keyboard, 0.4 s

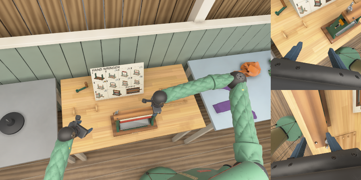R 244 1199 466, 0 100 0, -12 0 99, 59. L -206 1187 337, 30 82 48, 85 0 -53, 78. Base. Camera 1462, 9 89 46, 100 -10 0

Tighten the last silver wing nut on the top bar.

R> d17 f1 w31 q6 L> d1 w1
